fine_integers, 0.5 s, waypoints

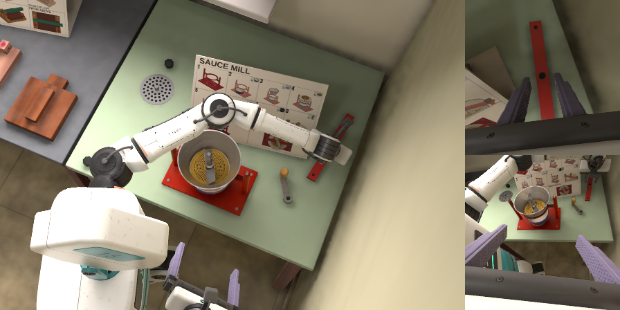R 306 -5 395, 7 74 -67, 89 -35 -30, 128. L 665 425 62, 24 39 -89, 85 -52 0, 43. Base. Camera 338 -219 1651, 1 35 -94, 100 3 2
30601,-485,39521,-20572,-12126,-6196,12800,66457,42496,6217,-24866,-13972,-5949,4332,0,0,0

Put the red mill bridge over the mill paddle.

30592,-479,39517,-20567,-12131,-6195,12800,67564,44440,1704,-24875,-13962,-5970,4332,-19,3,3
